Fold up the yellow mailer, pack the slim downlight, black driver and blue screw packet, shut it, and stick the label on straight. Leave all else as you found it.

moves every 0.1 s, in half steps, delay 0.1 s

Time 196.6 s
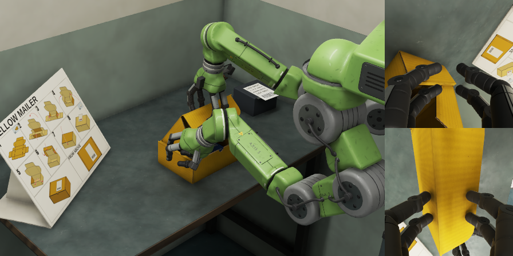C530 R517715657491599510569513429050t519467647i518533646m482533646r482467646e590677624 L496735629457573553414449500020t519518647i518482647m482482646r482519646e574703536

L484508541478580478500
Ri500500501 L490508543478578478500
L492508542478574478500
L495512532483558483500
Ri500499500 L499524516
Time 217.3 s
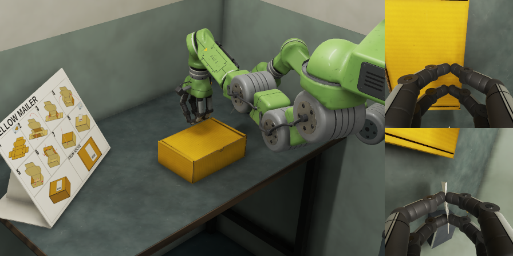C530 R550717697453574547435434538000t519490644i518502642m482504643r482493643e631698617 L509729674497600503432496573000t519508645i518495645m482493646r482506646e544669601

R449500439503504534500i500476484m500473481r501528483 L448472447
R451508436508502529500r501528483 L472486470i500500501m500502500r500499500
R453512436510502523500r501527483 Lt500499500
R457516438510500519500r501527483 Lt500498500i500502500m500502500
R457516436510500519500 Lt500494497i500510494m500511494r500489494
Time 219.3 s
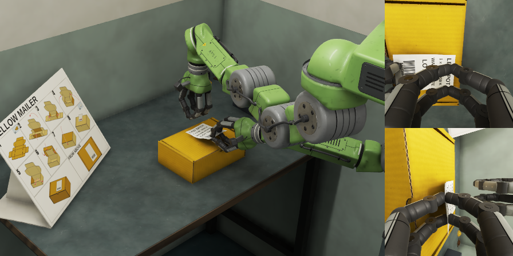C530 R526735660427537557474407527000t518490644i518501642m482503643r482493643e646715602 L509726674497600502432497573000t519508644i518498643m482495643r482505644e543666603

R502500498 Lt500504501i500496502m500497501r500503501
hold
R504500494 L504512500t500498500i500501500m500502499r500498499
R507500491500498502500 L508530505t500487495i500517491m500518491r500482491
R507500493e506508499 L510542505t500478488i500529480m500530480r500470480e501506506
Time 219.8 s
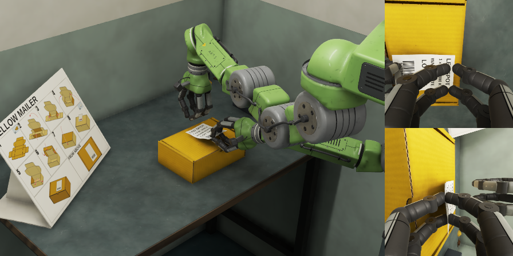C530 R527735660427537557474407527000t518490644i518501642m482503643r482493643e646715602 L509727675498600502432497573001t519511644i518494645m482492644r482508644e543666603

L510542505t500480488i500528480r500471480
L508538503t500487493i500518488m500520488r500480488
L504530500t499495497i500509495m500510495r500490495
L500528498t499502500i500499500m500500501r500499500
L500524498t500504502i500496502m500497502r500503502
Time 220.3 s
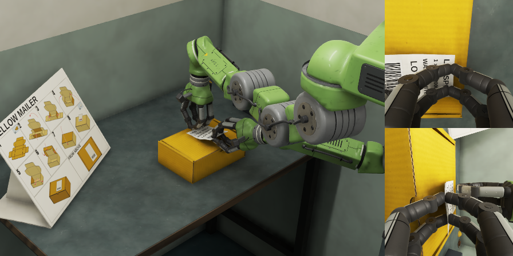C530 R527735659426537556474407527000t518490644i518501642m482504643r482493643e648716602 L511737676498600502432497573000t519508643i518497643m482495643r482505643e544669604

R498494502496500496500 L500516498t500503501r500503501
R496488506493500491500t501516491i500475483m500473481 Lt500499500i500501500m500501500r500499499
R491480509489500489500 Lt500489495i500515492m500515492r500485491e502514498
R491480507489500489500 Lt500479489i500527482m500528482r500471481
R494486503493500491500 L502512494t500478488i500529480m500530480r500469479
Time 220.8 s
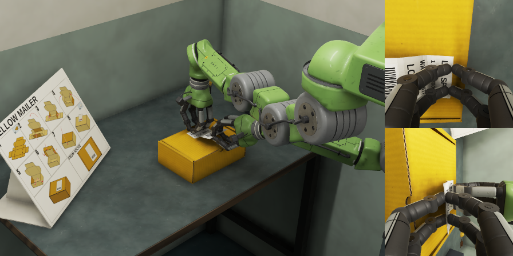C530 R526733660428543555470410532000t518491644i518501642m482503643r482493643e645714603 L511739677497600503432496573000t518510644i518497643m482494643r482506643e544670604

R498494500 Lm500529481r500469480
Lt500479489m500530482
Li500529481r500468481
Lt500478489m500530481r500468480
Lm500530481r500467479
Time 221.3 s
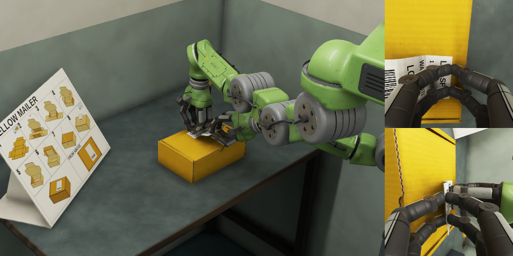C530 R526732660430548553467412535000t519491644i518501642m482503643r482493643e642712603 L511739677497600503432495573000t518508644i518498643m482496643r482506644e544671604

R500496498 Lt500478488i500530480r500466479
R502496498 Lm500531480r500466478
R502494496
R504492494502500502500 Lm500532480
Lt500478488i500531479r500465478
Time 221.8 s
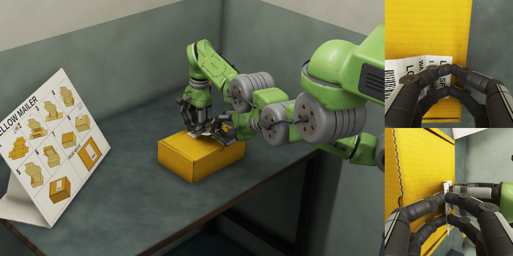C530 R526731660430547553467412535000t519491644i518501642m482503643r482493643e643712603 L511739677497600503432495573000t518507644i518498644m482496643r482506644e544671604

R502500498502500500500
Lt500477487m500532479r500465477
hold
hold
R500498498
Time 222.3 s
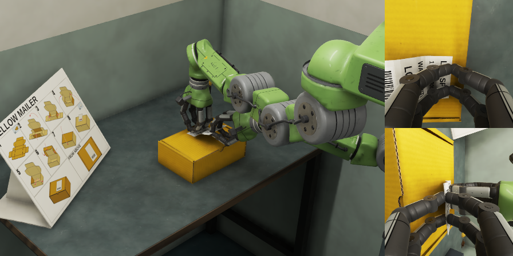C530 R526731660429547553468412534000t519491644i518501642m482503643r482493644e643712603 L511739677497600504432495573000t518507645i518498644m482496644r482505645e544671604

Rt500513493i500478485m500477485r500525485
Rt500506498i500490495m500490495r500511495
Rt500499500i500500501m500501500r500500501
Rt500499500i500501500r500499500
Rt500498500i500502500m500502500r500499500
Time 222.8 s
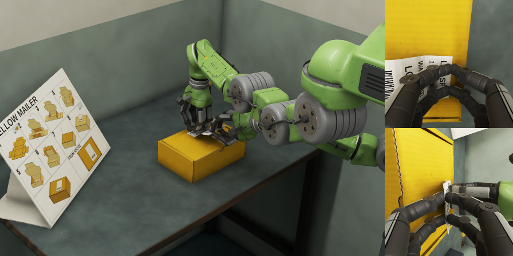C530 R526731660430547554468412534000t519489645i518502643m482504644r482491644e643712603 L511739677497600504432495573000t518507645i518498644m482496644r482505645e544671604

Rt500498499i500502499m500502499r500498499
Rt500496500i500505500m500505500r500496500
Rt500486501i500517502m500516502r500487501
Rt500482502i500519504m500518503r500483502
Rt500482502i500516503m500515503r500483502
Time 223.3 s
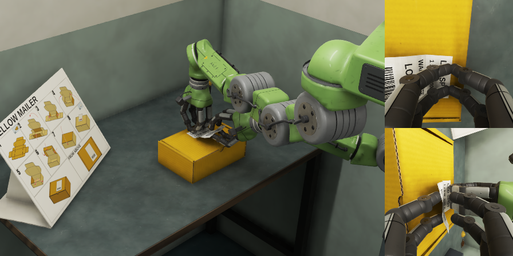C530 R526730660430547554468412534024t519476645i518516644m482517645r482480645e643712603 L511739677497600504431495573000t518507645i518498644m482496644r482505645e544671604

Rt500488501i500509502r500486502
Rt500493500i500501501m500501501r500492501
Rt500510498i500487496m500487496r500514497
Rt500523495i500473490m500473490r500532490
Rt500531490i500464482m500464482r500542482
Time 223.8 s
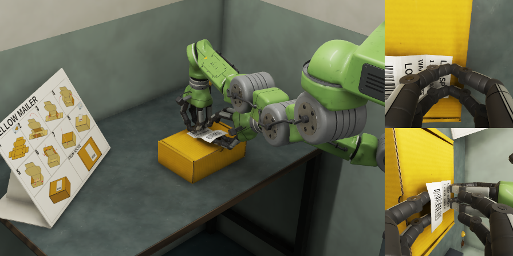C530 R526731660430547554468412534030t519471645i518516644m482517645r482475645e643712603 L511739677497600504431495573000t518507645i518498644m482496644r482505645e544671604

Rt500516494i500480490m500480490r500525489
R502498498t500504501i500496501m500494500r500510498
Rt500498503i500502504m500500503r500504501
Rt500496503i500504504m500502503r500501502
Rt500493503i500507504m500506503r500496502
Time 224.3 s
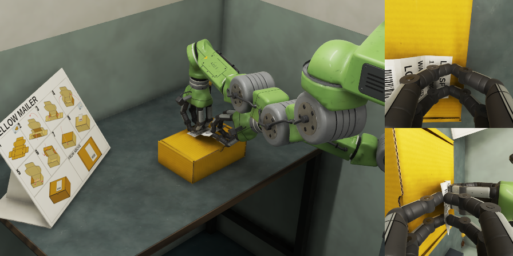C530 R526731660430547554468412534000t519487644i518501641m482503641r482490644e643712603 L511739677497600503431496573000t518507645i518498644m482496644r482505645e544671604

Rt500493503i500509504m500507503r500495502
Rt500495502m500507503r500496501 Lm500533478
R500498498t500497500i500505502m500505502
Ri500503501m500504501r500498500
Rt500498500i500503501m500503501r500497501
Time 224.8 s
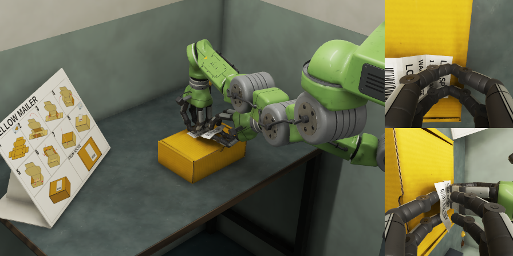C530 R526730660430547554468412534015t519480646i518510645m482511645r482485645e643712603 L511739677497600504431495573000t518507645i518498644m482496644r482505645e544671604

Rm500503501
Ri500502501
R500500500i500501500m500501500r500499500
Rt500501500i500499500m500499500r500501500
Rt500500499i500500499m500500499r500500499
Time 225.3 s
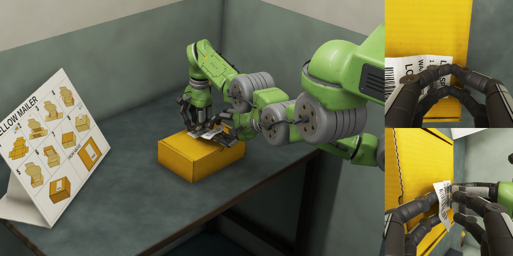C530 R526730660430547554468412534019t519478646i518513646m482514646r482483646e643712603 L511739677497600504431495573000t518507645i518498644m482496644r482505645e544671604

Rt500499500i500501500m500501500r500499500
Rt500497500i500502500m500502500r500497500
Rt500496500i500503500m500503500r500496500
Rt500491500i500511500m500511500r500490500
Rt500484501i500519501m500518501r500482501
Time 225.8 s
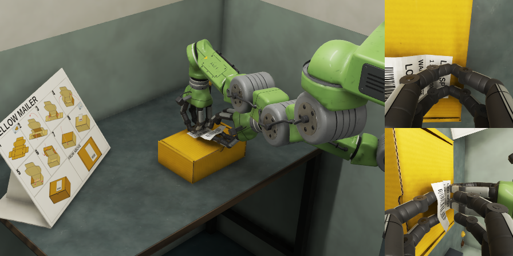C530 R526730660430547554468412534024t519475646i518515646m482516646r482480646e643712603 L511739677497600504431495573000t518507645i518498644m482496644r482505645e544671604

Rt500484501i500517501m500516501r500482501
Rt500487500r500484501
Ri500505500r500490500
Rt500504499i500491498m500491498r500507499
Rt500522497i500472492m500473492r500528494
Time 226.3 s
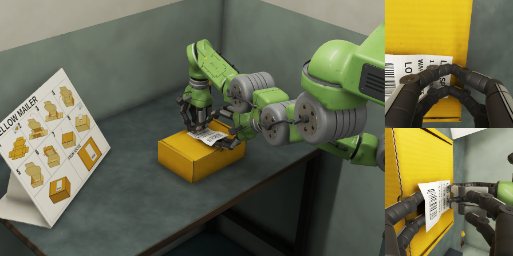C530 R526730660430546554468412534060t519457646i518533647m482533647r482461646e643712603 L511739677497600504431495573000t518507645i518498644m482496644r482505645e544671604

Rt500535491i500457481m500458481r500546483
Rt500532489i500462480m500462480r500542480
Rt500513496i500484493m500483493r500524489
Rt500505501i500494502m500492501r500513498
Rt500497504i500502506m500500505r500504502
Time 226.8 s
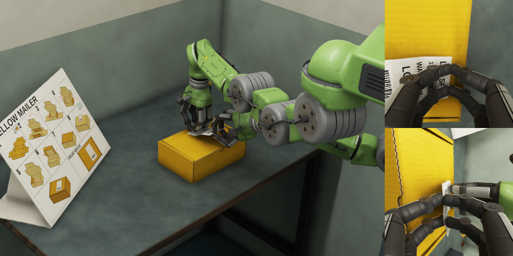C530 R526731660430547554468412534000t519487641i518499635m482501637r482490641e643712603 L511739677497600503432496573000t518507645i518498644m482496644r482505645e544671604

Rt500493504i500506506m500505505r500499503
Rt500497500i500504502m500503501r500499500
Rt500466504i500509506m500508505r500496502
Rt500460503i500505504m500505504r500500501
Ri500505503m500505503r500500501
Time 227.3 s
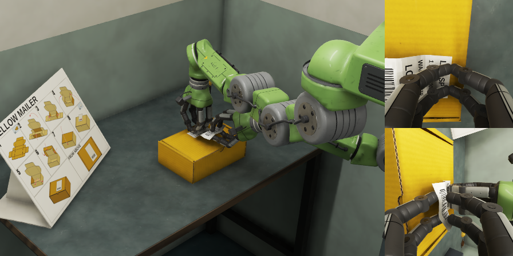C530 R526730660430547554468412534019t518471647i518506644m482507643r482481646e643712603 L511739677497600504431495573000t518507645i518498644m482496644r482505645e544671604

Rt501476498i500502501m500502501r500505499
Rt501488498i500495500m500495500r500518497
Rt501497498i500511500m500511500r500501497
Rt500500499i500498499m500497499r500512497
R500500498i500498500r500507499
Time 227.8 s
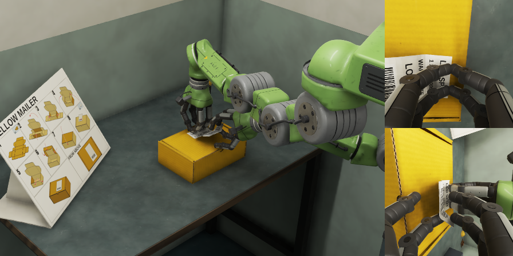C530 R526730660430546554468412534043t518452647i518510645m482512645r482484645e643712603 L511739677497600504431495573000t518507645i518498644m482496644r482505645e544671604

R500494500t500499500i500510503m500508503r500493503
R498488500i500531503m500530503r500471503
R498486500i500538501m500538501r500464501
R498488500r500468498
Ri500515498r500477496
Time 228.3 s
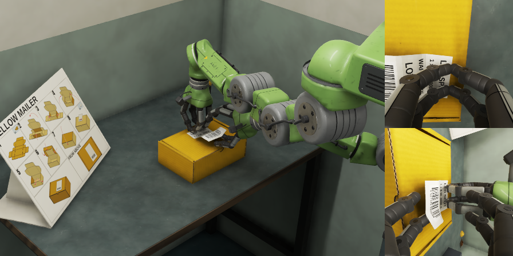C530 R526728660430547554467412534071t518452647i518538648m482539648r482461648e643712603 L511739677497600504431495573000t518507645i518498644m482496644r482505645e544671604

Rr500485497
Rt500501500r500489498
Rr500494499
Rr500497499
Rr500503500
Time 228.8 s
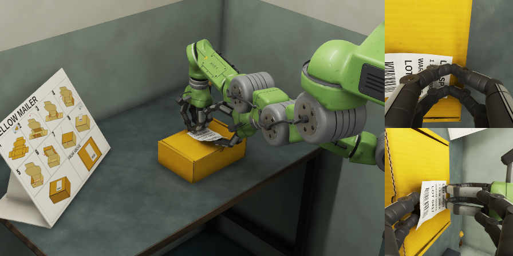C530 R526728660429546554468412534080t518452647i518548646m482548647r482443645e642712603 L511739677497600504431495573000t518507645i518498644m482496644r482505645e544671604

Rr500505501
Rr500507501
Rr500506501 L503514492498498500500
Rr500504501 L502514494498496500500
L502514494496492500500
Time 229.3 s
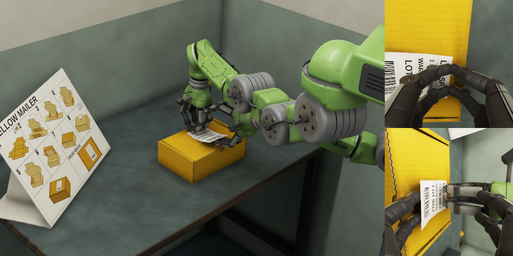C530 R526728660430547554468412534080t518452647i518548646m482548647r482450646e642712603 L511739677497600504431495572000t518507645i518498644m482496644r482505645e544671604

L502514494496490500500
L502514496498490500500
L500514496498490500500
L500514496498490500500
L500514496498488500500
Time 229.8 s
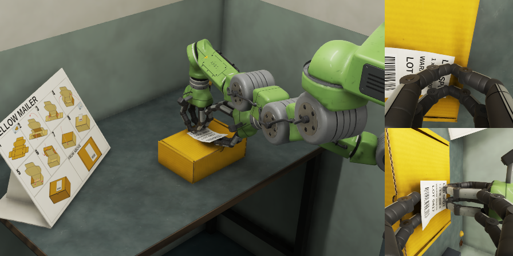C530 R526728660430546554468412534080t518452647i518548646m482548647r482452647e642712603 L511739677497600503425496567000t518507645i518498644m482496644r482505645e544670605

L500514496498490500500
hold
hold
R498500500t500501500i500498500m500498500r500502500
R496502502t500504500i500495500m500495500r500505500
